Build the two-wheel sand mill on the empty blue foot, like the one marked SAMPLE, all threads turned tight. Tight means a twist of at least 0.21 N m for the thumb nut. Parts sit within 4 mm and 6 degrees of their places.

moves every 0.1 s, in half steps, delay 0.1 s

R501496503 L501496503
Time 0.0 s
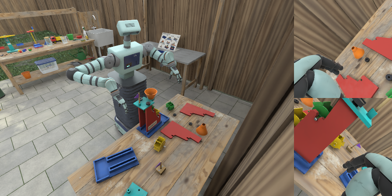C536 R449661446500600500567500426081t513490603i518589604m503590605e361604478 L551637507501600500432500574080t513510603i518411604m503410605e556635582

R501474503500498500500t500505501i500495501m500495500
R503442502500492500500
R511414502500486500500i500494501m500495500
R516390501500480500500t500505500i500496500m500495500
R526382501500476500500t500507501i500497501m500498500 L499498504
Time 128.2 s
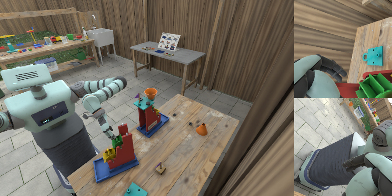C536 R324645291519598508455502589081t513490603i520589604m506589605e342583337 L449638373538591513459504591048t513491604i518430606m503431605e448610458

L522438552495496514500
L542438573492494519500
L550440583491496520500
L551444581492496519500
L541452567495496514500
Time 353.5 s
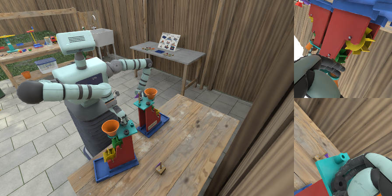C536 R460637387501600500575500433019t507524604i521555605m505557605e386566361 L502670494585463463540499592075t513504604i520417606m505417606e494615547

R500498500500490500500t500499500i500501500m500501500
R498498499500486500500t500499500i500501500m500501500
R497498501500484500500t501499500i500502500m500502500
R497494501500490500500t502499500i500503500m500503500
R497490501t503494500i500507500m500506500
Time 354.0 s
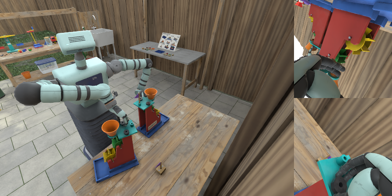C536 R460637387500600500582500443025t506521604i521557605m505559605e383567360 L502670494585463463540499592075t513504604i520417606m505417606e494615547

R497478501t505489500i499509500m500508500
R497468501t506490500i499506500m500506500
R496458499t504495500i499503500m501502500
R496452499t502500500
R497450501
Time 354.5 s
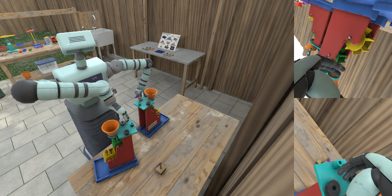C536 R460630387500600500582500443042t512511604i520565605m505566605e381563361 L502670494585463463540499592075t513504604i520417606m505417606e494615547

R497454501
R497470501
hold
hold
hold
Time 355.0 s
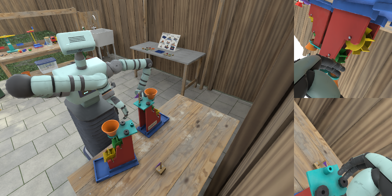C536 R460622387500600500582500443041t512512604i520565605m506566605e379560362 L502670494585463463540499592075t513504604i520417606m505417606e494615547

hold
R496498499
hold
R497498498
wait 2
R497498501
R501498498t500503500i500497500m500498500
R518498481t500505500i500495500m500495500
R537496460
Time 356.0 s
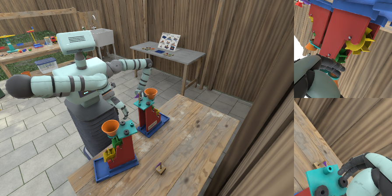C536 R461623386500600500582500443038t513514604i520564605m506565605e380561362 L502670494585463463540499592075t513504604i520417606m505417606e494615547

R556498444t500504500i500496500m500495500
R564498435t500504500i500496500m500496500
R556498444i500496500m500496500
R541496458t500503500
R520496478t500501500i500499500m500499500
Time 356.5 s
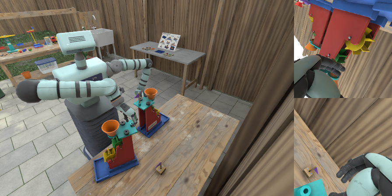C536 R477623372499600500582501443026t513519604i520557605m506558605e387566362 L502670494585463463540499592075t513504604i520417606m505417606e494615547

Rt501510498i499495499m500495499
Rt500500501i500501500m499500500
Rt501509498i499496499m500496499
Rt499497501i500502501m500502501 B500500501
B503503508
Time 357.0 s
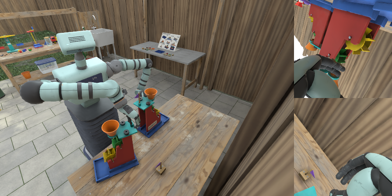C536 R478623370500600500582500443016t513526604i520554605m505555604e388567362 L502670494585463463540499592075t513504604i520417606m505417606e494615547

B507509521
B511516535
B515521548
B519526559
B521529566
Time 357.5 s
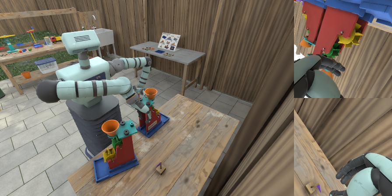C536 R500623385500600500588500453022t512522604i520556606m505557605e416567368 L508670511589463474528499596075t513504604i520417606m505417606e493615566

B522531570
B521531570
B520529567
B519527561
B516523552
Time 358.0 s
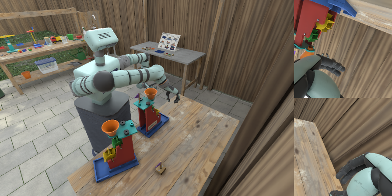C536 R539623426500600500598500478022t512522604i520556606m505557605e461566386 L514670550593463498502499600075t513504604i520417606m505417606e485615598

B512517540
B508511526
B504505511
hold
hold
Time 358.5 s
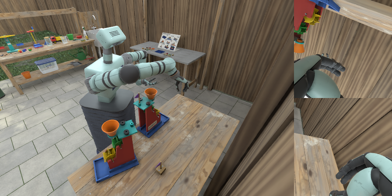C536 R551623445500600500599500488022t512522604i520556606m505557605e474566395 L513670566592463507491499600075t513504604i520417606m505417606e481615609

hold
hold
hold
hold
hold
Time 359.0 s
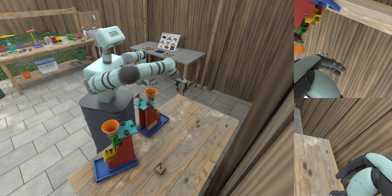C536 R551623445500600500599500488022t512522604i520556606m505557605e475567395 L513670566593463507492499600075t513504604i520417606m505417606e481615609

hold
R486514471497506501500
R475532441493512503500
R468544420490518508500
R464550405486524510500
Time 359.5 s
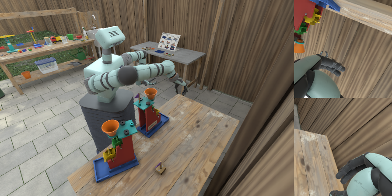C536 R548628437499600497598501482022t512522604i520556606m505557605e472567390 L513670566593463507492499600075t513504604i520417606m505417606e481615608

R461554398484528509500
R460554400483530510500
R462554401483528510500
R462554401483528510500
R460556400483530510500
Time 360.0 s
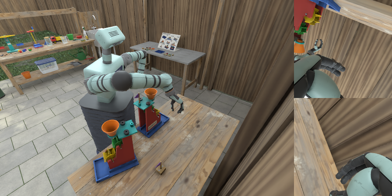C536 R536645406486597483589505454022t512522604i520556606m505557605e467570382 L513670566593463507492499600075t513504604i520417606m505417606e481615608

R461556398483528510500
R463554399484528509500
R463554399484528509500
R462556401483528510500
R461558402483528510500
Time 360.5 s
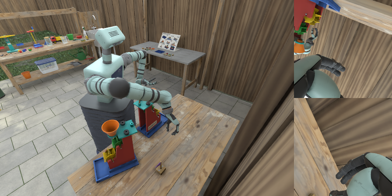C536 R527659381472593475574504433022t512522604i520556606m505557605e465577377 L513670566593463507492499600075t513504604i520417606m505417606e481615608

R460562407484528509500
R461566415484526509500
R464562439488518506500
R470552462493508503500
R483528483
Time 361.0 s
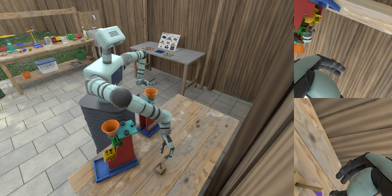C536 R516678358459587471558500418022t512522604i520556606m505557605e467588375 L513670566593463507492499600075t513504604i520417606m505417606e481615608

hold
hold
R497496501500502500500
hold
R498500499
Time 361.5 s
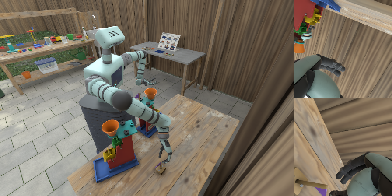C536 R515679358459587471557500418022t512522604i520556606m505557605e467588375 L513670566592463507492499600075t513504604i520417606m505417606e481615608

R492510497500498500500
R483520493500496500500
R479530488
R477536487501496498500
R479534488
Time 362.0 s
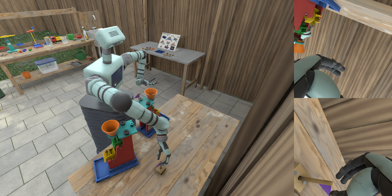C536 R511686356460587470559500419022t512522604i520556606m505557605e466592373 L513670566593463507492499600075t513504604i520417606m505417606e481615608

R487524491
R491510496
R496500499500500500500
hold
Rt500503500i500496500m500497500
Rt500506500i500494500m500495500
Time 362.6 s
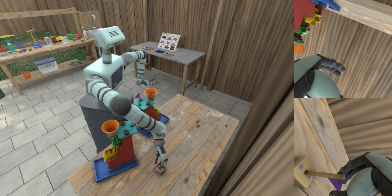C536 R509690354460587470559500420022t512522604i520556606m505557605e465594372 L513670566592463507492499600075t513504604i520417606m505417606e481615608

Ri500494500m500494500
Rt500505500i500494500m500494500
Rt500505500i500494500m500494500
Rt500504500i500494500m500494500
Rt500505500i500493500m500494500
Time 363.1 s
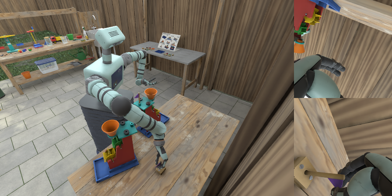C536 R509690354460587470559500420006t513529605i520547606m505548606e465594372 L513670566592463507492499600075t513504604i520417606m505417606e481615608

Rt500505500m500494500
Rt500505500
R498496499t500503499m500498499
R498492499t501508496i499496498m499497497
R498486499t502512495i498493497m499495496
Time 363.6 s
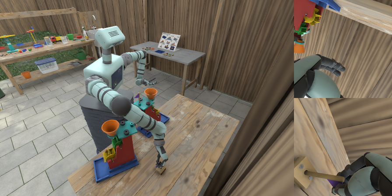C536 R509689354460587470559500420000t513532605i520543606m506543606e465594372 L513670566593463507492499600075t513504604i520417606m505417606e481615608

R497478501t502513495
R497466501
R498458499t501512496
R497454501
R497456501
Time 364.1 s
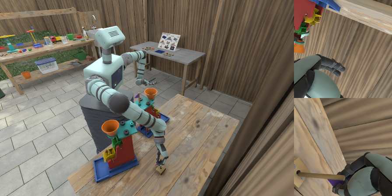C536 R510682354460587470559500420000t513533604i520543605m505543605e463587371 L513670566592463507492499600075t513504604i520417606m505417606e481615608

R498474499
R498490499
hold
hold
R499474497505508496500
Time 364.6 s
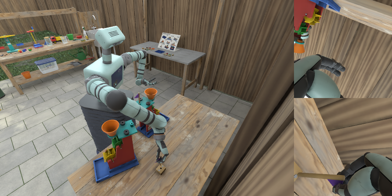C536 R510677354460587471559500419000t513533604i520543605m505543605e462585371 L513670566593463507492499600075t513504604i520417606m505417606e481615608

R501452496510520492500
R501442491517532490500
R504440488522542486500
R505440486523546484500
R506440485523546484500
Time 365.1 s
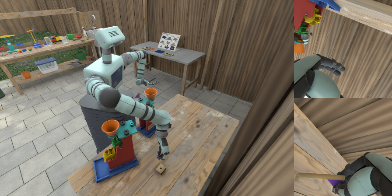C536 R511663353465594498532509406000t513533604i520543605m505543605e455579368 L513670566592463507492499600075t513504604i520417606m505417606e481615608

R506442485523548484500
R507442486522550486500
R507442486520550489500
R507442486518550491500
R505442486518550491500
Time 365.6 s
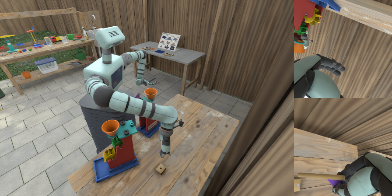C536 R514648350484594530488528405000t513533604i520543605m505543605e452576367 L513670566592463507492499600075t513504604i520417606m505417606e481615608

R504442488518550491500
R501442491517550493500
R499442494516550494500
R494442498517552497500
R491442503517552497500
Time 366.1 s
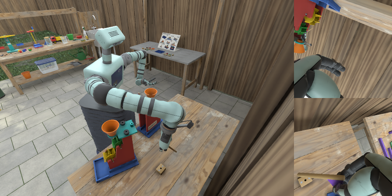C536 R515632348510588547448545427000t513533604i520543605m505543605e452574368 L513670566592463507492499600075t513504604i520417606m505417606e481615608

R484444509516552499500
R477450516516552501500
R469456524518550503500
R464462531518550503500
R459470535517552504500
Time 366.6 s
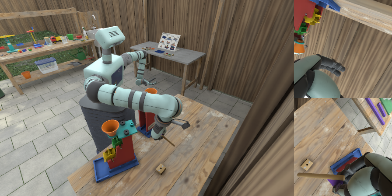C536 R509618354536580548419553474000t512533604i520543605m505543605e444570366 L513670566592463507492499600075t513504604i520417606m505417606e481615608

R457478538517552507500
R456482540519550508500
R457480541519550508500
R457480541519550511500
R456480543521550512500
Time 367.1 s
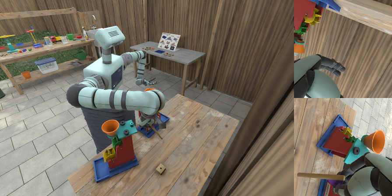C536 R499613364551576540414548519000t512533604i520543605m505543605e427571360 L513670566592463507492499600075t513504604i520417606m505417606e481615608

R457480541520550514500
R457480541521548515500
R457478541522548518500
R458478539522546520500
R460480540521544522500
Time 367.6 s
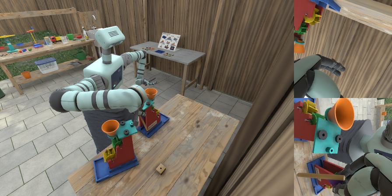C536 R488608374556578529428527564000t512533604i520543605m505543605e411575358 L513670566592463507492499600075t513504604i520417606m505417606e481615608

R460482540523544523500
R460486540525542527500
R461496539524536529500
R471518528517524521500
R480534518509512511500
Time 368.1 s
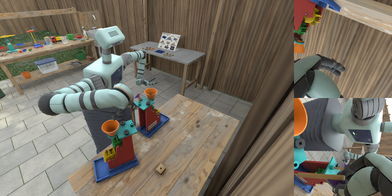C536 R478607384547584527453498588000t512533604i520543605m505543605e400579358 L513670566592463507492499600075t513504604i520417606m505417606e481615608

R492524509
R496506502
R497500501500500500500
hold
R499498502
R499506504500494500500
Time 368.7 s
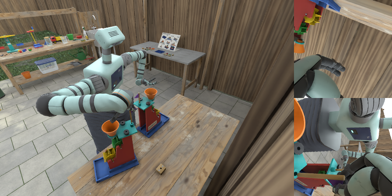C536 R477611385546585527455496589000t512533604i520543605m505543605e399580358 L513670566592463507492499600075t513504604i520417606m505417606e481615608

R501514506502490501500
R502512504i498493497m500496498
R501506503
R497502501500498500500
R496502499
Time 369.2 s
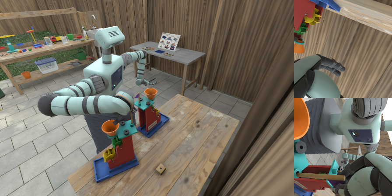C536 R478614386544585530451495587000t512533604i520542605m506544605e401579358 L513670566593463507492499600075t513504604i520417606m505417606e481615608

hold
R497502501
R497504498
R497504498
Rt504512496
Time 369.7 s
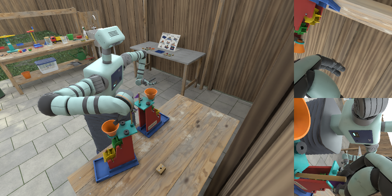C536 R478614386544585530450495587000t511534604i520542605m506544605e401579358 L513670566593463507492499600075t513504604i520417606m505417606e481615608

hold
hold
R497492498
R497484498
R498486499
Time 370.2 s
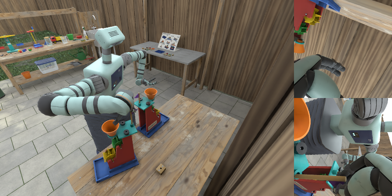C536 R478613386543585530450495587000t512534604i520542605m506544605e401579358 L513670566593463507492499600075t513504604i520417606m505417606e481616608

R497492501
hold
hold
Rt505512495m499494497
hold
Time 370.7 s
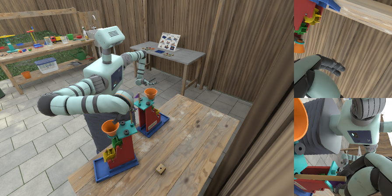C536 R477613386543585530450495587000t512534604i520542605m506544605e401579358 L513670566592463507492499600075t513504604i520417606m505417606e481615608

R499498502
hold
hold
hold
R497500501507500500500
R496502499513500499500
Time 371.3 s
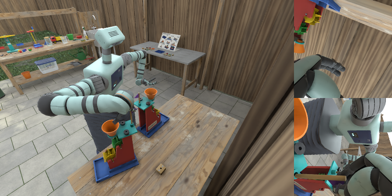C536 R478613386543585531450494587000t512534604i520542605m505544605e401579358 L513670566592463507492499600075t513504604i520417606m505417606e481615608

R496502499511500498500
hold
hold
R499498502499498502500
R501500503499496502500
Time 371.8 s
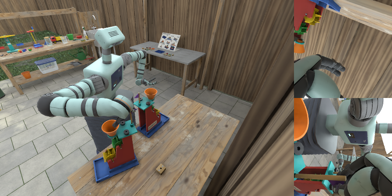C536 R477613386543583536450489586000t512534604i520542605m505544605e401579358 L513670566592463507492499600075t513504604i520417606m505417606e481615608

R501502503
R499502502
R497502501
R497502501
R497502501
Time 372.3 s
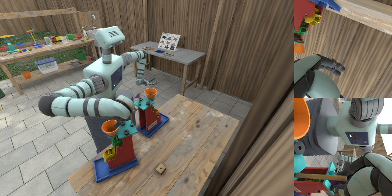C536 R478615386543583537449489585000t512534604i520542605m505544605e401579358 L513670566592463507492499600075t513504604i520417606m505417606e481615608

hold
R497500501
R496500499
hold
hold
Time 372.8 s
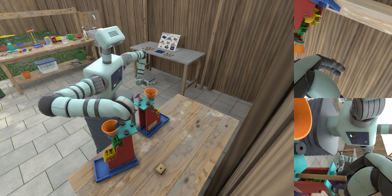C536 R477615386543583537449489585000t512534604i520542605m505544605e401579358 L513670566592463507492499600075t513504604i520417606m505417606e481615608

hold
R498506499
R498514499503500499500
R497516501
R497514501t504509497i498495498m500495498
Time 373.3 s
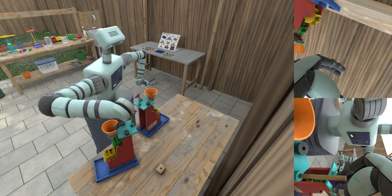C536 R477618386543582538449488585000t512534604i520542605m505544605e401580358 L513670566593463507492499600075t513504604i520417606m505417606e481615608

R497506501501500498500t501503499i499498499m500498499
Rt500499500i500501500m500501500
Rt500499500i500501500m500502500
R498498499t500498500i500502500m500502500
R498498499t500498500i500503500m500503500
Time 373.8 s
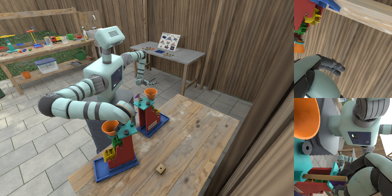C536 R477619386543582538449488585001t512531604i520544605m506546606e401580358 L513670566592463507492499600075t513504604i520417606m505417606e481615608

Rt501494500i500508500m500507500
Rt501491500i500512500m500510500
Rt501493500
hold
Rt500498500
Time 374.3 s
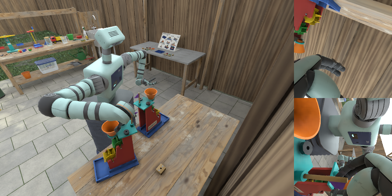C536 R477619386543582538449488585021t513523604i520556605m506556606e401580358 L513670566592463507492499600075t513504604i520417606m505417606e481615608

hold
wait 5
R497494501
R498488499
R498482499
R497476498
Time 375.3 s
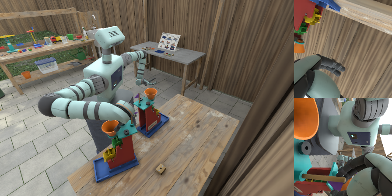C536 R477617386543582538449488585022t513522604i520556605m506556606e401580358 L513670566592463507492499600075t513504604i520417606m505417606e481615608

R498468496
R498462496
R498464496
R498470496
R498482499
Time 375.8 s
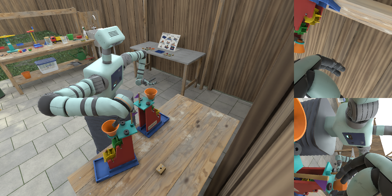C536 R477609384543582538449488585022t513522604i520556605m506556606e401579358 L513670566592463507492499600075t513504604i520417606m505417606e481615608

hold
hold
R501508503492504502500
R503520507483510503500
R503528509479512505500
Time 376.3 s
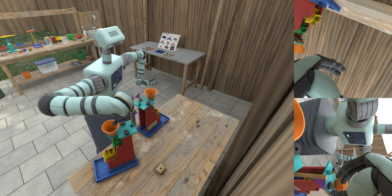C536 R478611385543584531452492587022t513522604i520556605m506556606e401579358 L513670566592463507492499600075t513504604i520417606m505417606e481615608

R502534508478512504500
R498530506486508503500
R496522502
R497512501
hold
